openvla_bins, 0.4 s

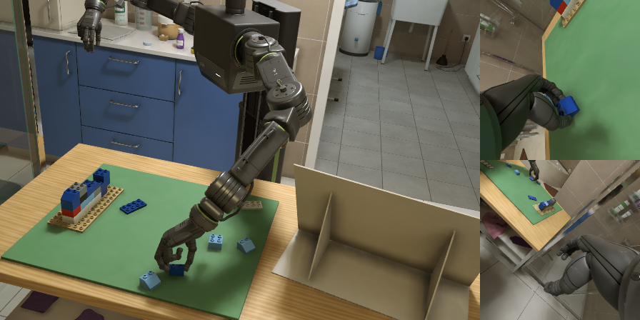R -484 -377 1615, -9 88 47, -12 46 -88, 53, tips 13 6 104, 20 72 106, 6 72 105, -8 34 55, -18 33 50. L -138 230 1057, -7 97 23, 99 5 10, 26, tips 13 -19 104, 20 -58 105, 5 -58 105, -8 -34 53, -18 -33 48. Base. Camera 742, 9 -88 -47

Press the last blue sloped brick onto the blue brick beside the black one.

128 128 128 128 128 128 168 128 128 128 128 128 128 128 128 128 128 128 128 128 128 128 96 87 140 127 139 135 36 128 127 128 129 130 128 127 130 128 128 128 127 128 127 127 128 128 128
